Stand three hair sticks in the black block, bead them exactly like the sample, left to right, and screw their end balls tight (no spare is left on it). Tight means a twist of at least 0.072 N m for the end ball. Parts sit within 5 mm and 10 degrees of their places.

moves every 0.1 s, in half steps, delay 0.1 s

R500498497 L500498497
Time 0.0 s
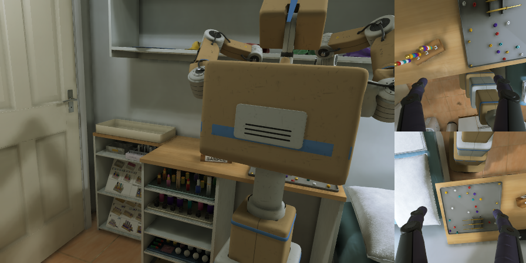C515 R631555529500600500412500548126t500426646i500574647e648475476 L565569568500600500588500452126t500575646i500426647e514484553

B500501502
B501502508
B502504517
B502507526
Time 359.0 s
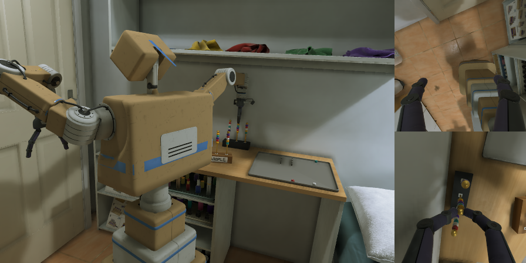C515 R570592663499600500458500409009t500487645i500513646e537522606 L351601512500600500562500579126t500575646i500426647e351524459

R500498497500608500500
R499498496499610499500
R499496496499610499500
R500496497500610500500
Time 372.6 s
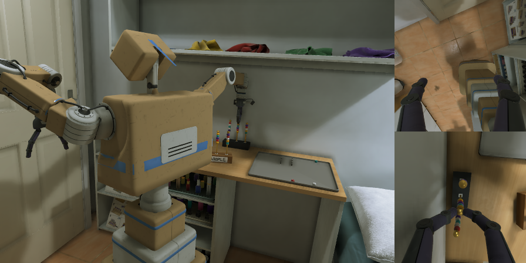C515 R570592663500600500450500413010t500486646i500512646e536520606 L351601512500600500562500579126t500575646i500426647e351524459

R500496497501612499500t500507498
R500496497501610499500
R500496497500610500500t500506498i500490496
R500498497500608500500
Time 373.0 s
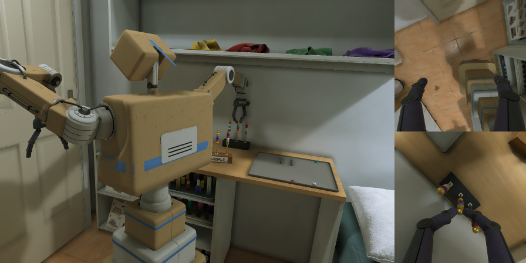C515 R570592663500600501403501476010t500486646i500512646e536519606 L351601512500600500562500579126t500575646i500426647e351524459

R502498496499610499500t500505498i500492497
R502496496499612499500t500504498i500493497
R499498496500612500500i500493498
R500498497500610500500e498516510
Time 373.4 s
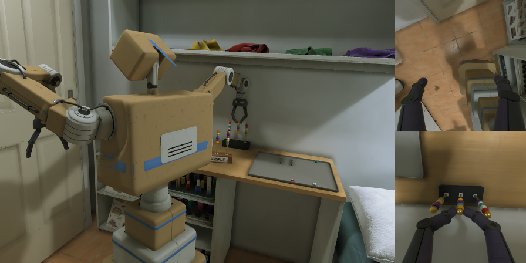C515 R570592663501600500415501553010t500486646i500512646e535522607 L351601512500600500562500579126t500575646i500426647e351524459

R502496496500608500500t500505498i500492497
R502496496500610500500t500506498i500491497
R499498496500610500500
R499498496500610500500t500505498i500492497
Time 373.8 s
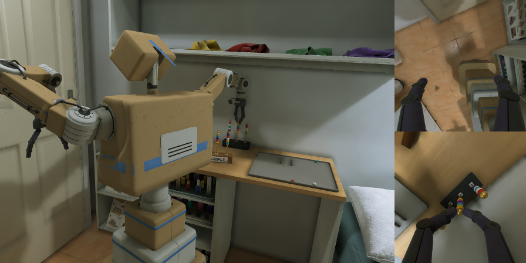C515 R570592663500600499480501598010t500486646i500512646e534525609 L351601512500600500562500579126t500575646i500426647e351524459

R499498496500608500500
R502498496500612500500i500493497
R502498496500606500500
R500496497500590500500
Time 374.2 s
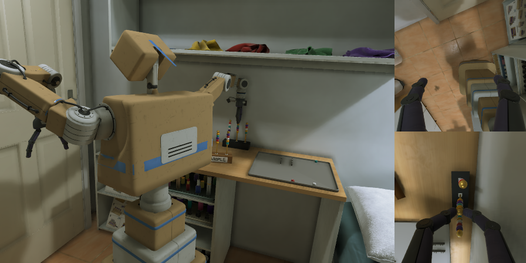C515 R570592663500600499556501583010t500486646i500512646e533532613 L351601512500600500562500579126t500575646i500426647e351524459

R499496496500566500500t500504499i500495498
R499498496500538500500t500501500i500498500
R500498494t500499500i500501500
Rt500497500i500503500
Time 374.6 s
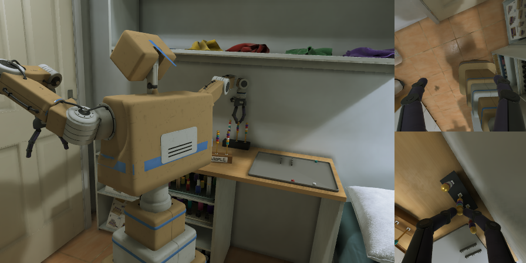C515 R570592663500600499584501554011t500485646i500513647e533534614 L351601512500600500562500579126t500575646i500426647e351524459

Rt500495500i500505500
hold
Rt500498500i500504500
hold
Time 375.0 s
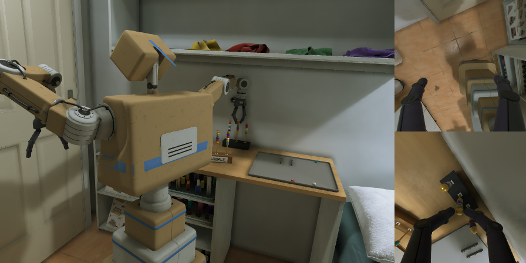C515 R570593663500600499584501554021t500480646i500518647e533534614 L351601512500600500562500579126t500575646i500426647e351524459

R500494497500496500500
R500492497500476500500i500501500
R499490496500450500500
R499486496501422501500
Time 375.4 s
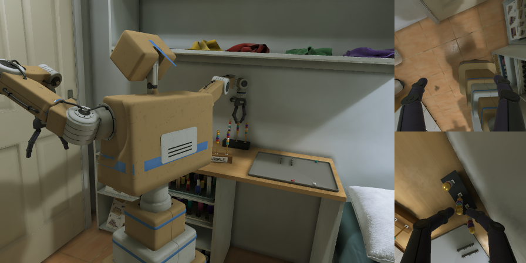C515 R570592663500600499573501568022t500480646i500519647e533533614 L351601512500600500562500579126t500575646i500426647e351524459

R499484496501402501500
R500482494500392500500
R502484496501390499500
R500486497500388500500
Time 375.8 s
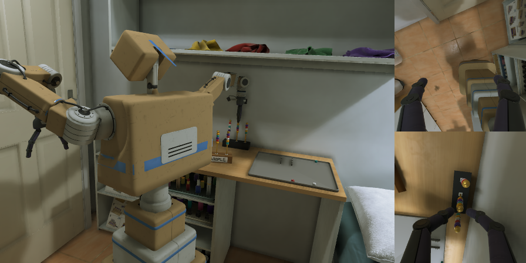C515 R571589663500600499507501600023t500480646i500519647e533526611 L351601512500600500562500579126t500575646i500426647e351524459

R499490496500392500500t500505500i500495500
R499494496500390500500
R500494497501390501500t500505500i500495500
R500496497501392501500t500505500i500495500
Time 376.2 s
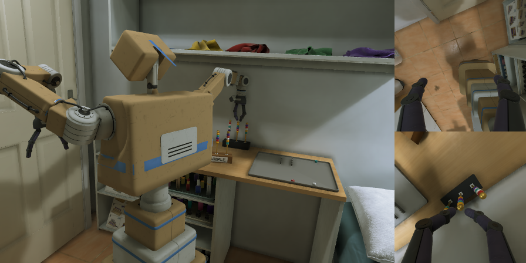C515 R570588663501600499433501574013t500485646i500515647e534522608 L351601512500600500562500579126t500575646i500426647e351524459

R500496497500390500500t500505500i500495500
R499496496501390499500t500505500i500495500
R502496496501390499500t500505500i500495500
R502496496501390501500t500505500i500495500
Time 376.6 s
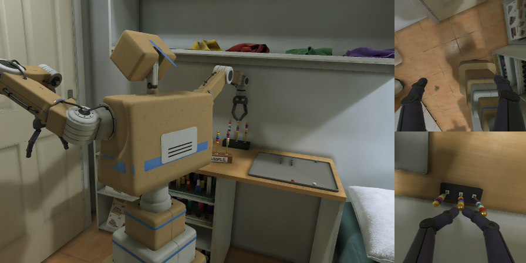C515 R570588663501600500400501503002t500491646i500510647e535519605 L351601512500600500562500579126t500575646i500426647e351524459

R500496497500392500500t500504500i500495500
R500498497500390500500t500503499i500495498
R500496497500390500500t500507497i500489495
R502496496501390501500t500505498i500493497
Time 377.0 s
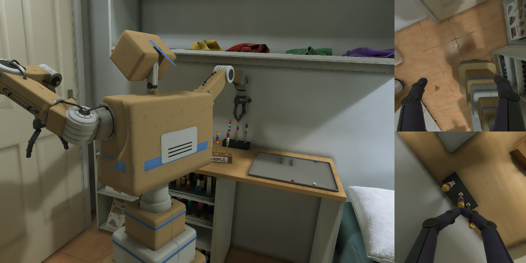C515 R570588663501600500428501430000t500494646i500507647e536519605 L351601512500600500562500579126t500575646i500426647e351524459

R500496494501390501500e515518502
R499498496500392500500
R500498497500394500500
R500498497501410501500t500504498i500494498
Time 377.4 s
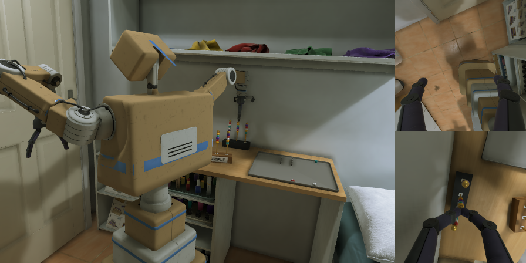C515 R570588663500600500498500400000t500494646i500507647e539523605 L351601512500600500562500579126t500575646i500426647e351524459

R500496497501430501500t500503498
R499496496500460500500
Ri500495497
hold
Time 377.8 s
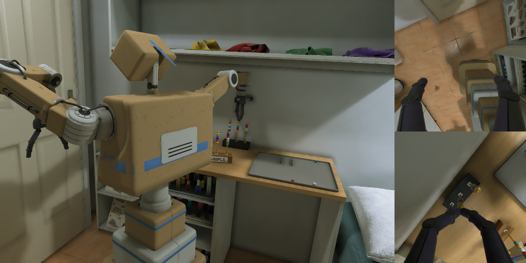C515 R570588663500600500531500405000t500494646i500506647e540525606 L351601512500600500562500579126t500575646i500426647e351524459

hold
hold
R500500497
R499504496
R500508494i500496498
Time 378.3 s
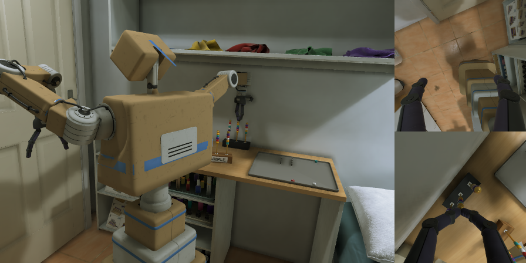C515 R570589663500600500531501405000t500494646i500507646e540525606 L351601512500600500562500579126t500575646i500426647e351524459

R502506496t500503498
R502510496
R500512497499504501500t500505498i500492497
R500512497499522501500i500491497
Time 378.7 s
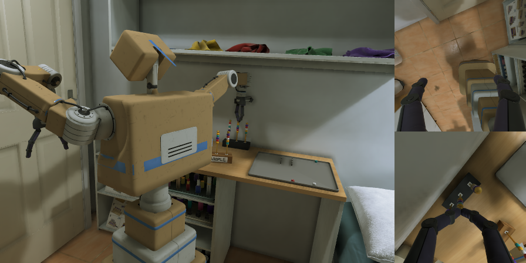C515 R570590663500600500530500405000t500494645i500508646e540525606 L351601512500600500562500579126t500575646i500426647e351524459

R501510499500544500500
R503510497500570500500t500506498
R500510497499590501500
R502510496499598501500t500505498
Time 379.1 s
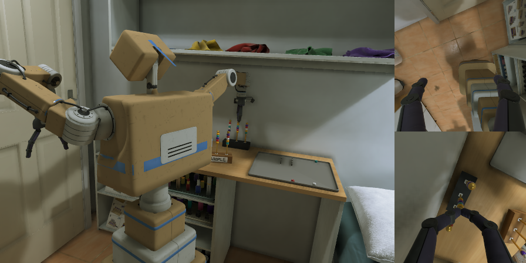C515 R570590663500600501484501401000t500494645i500507646e538523606 L351601512500600500562500579126t500575646i500426647e351524459

R502510496500598500500t500506498i500490497
R500510497500600500500
R500510497499600501500
R500510497499600501500
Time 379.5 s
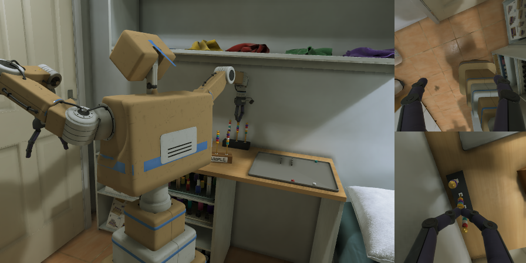C515 R570590663500600501424501436000t500494646i500507646e536520605 L351601512500600500562500579126t500575646i500426647e351524459

R503510497499596501500
R503510497499582499500
R500512497499562499500
R500512497499536501500
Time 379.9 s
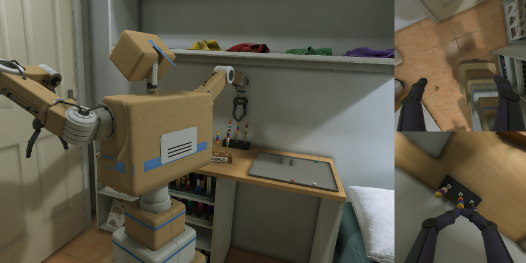C515 R570590663501600501401501487000t500494646i500507646e535519605 L351601512500600500562500579126t500575646i500426647e351524459

R502510496499514501500
hold
hold
R500516497499522501500
